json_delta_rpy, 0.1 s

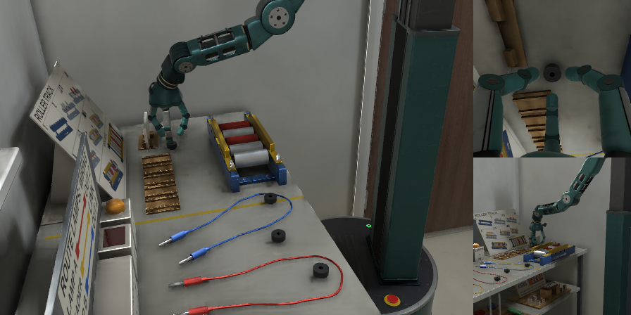R 579 65 49, 0 0 -100, -93 38 0, 41, tips 0 -29 153, 25 14 153, -25 14 153. Base. Camera 277 1278 603, 8 -88 -46, -100 -7 -5

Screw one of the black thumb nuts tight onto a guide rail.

{"arm": {"position": {"x": 0.5, "y": -0.2, "z": -5.2}}}
